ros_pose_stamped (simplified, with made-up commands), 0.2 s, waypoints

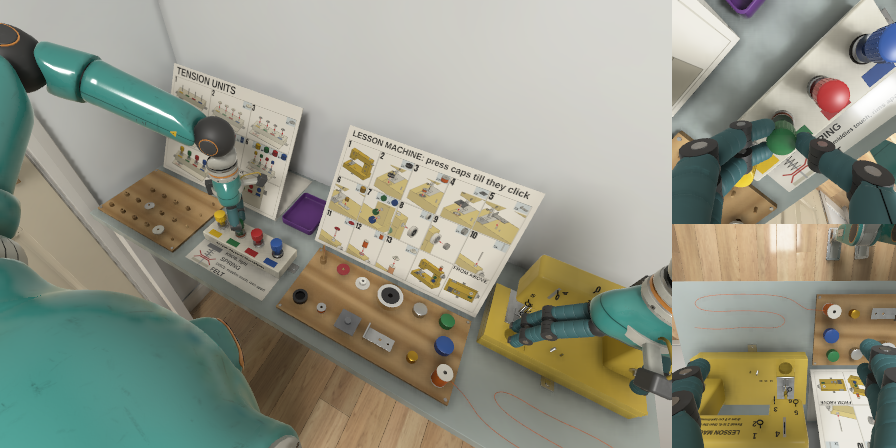R 355 -467 245, 0 0 -100, 0 100 0, 126, tips 0 -75 146, 12 74 147, -12 74 147. L 439 177 73, 0 0 -100, -76 -65 0, 17, tips 0 17 145, 12 -16 146, -12 -16 146. Base. Camera 78 -225 656, 61 25 -75, 44 -90 6
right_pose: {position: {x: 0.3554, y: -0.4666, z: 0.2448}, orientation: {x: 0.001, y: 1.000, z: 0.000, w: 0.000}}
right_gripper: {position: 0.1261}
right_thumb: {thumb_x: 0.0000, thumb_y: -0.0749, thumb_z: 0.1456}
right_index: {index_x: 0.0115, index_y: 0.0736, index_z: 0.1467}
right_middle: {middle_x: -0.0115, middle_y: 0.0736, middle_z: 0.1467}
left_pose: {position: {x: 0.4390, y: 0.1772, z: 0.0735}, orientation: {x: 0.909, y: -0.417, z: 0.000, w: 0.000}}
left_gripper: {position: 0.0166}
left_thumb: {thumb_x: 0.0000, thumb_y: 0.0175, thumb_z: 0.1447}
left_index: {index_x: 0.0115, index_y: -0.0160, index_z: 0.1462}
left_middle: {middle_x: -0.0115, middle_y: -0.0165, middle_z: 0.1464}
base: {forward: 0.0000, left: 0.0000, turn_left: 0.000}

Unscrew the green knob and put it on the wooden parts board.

right_pose: {position: {x: 0.3553, y: -0.4665, z: 0.2449}, orientation: {x: 0.001, y: 1.000, z: 0.000, w: 0.000}}
left_pose: {position: {x: 0.4390, y: 0.1772, z: 0.0745}, orientation: {x: 0.982, y: -0.189, z: 0.000, w: 0.001}}
left_gripper: {position: 0.0016}
left_thumb: {thumb_x: 0.0000, thumb_y: 0.0061, thumb_z: 0.1402}
left_index: {index_x: 0.0115, index_y: -0.0073, index_z: 0.1425}
left_middle: {middle_x: -0.0115, middle_y: -0.0055, middle_z: 0.1426}
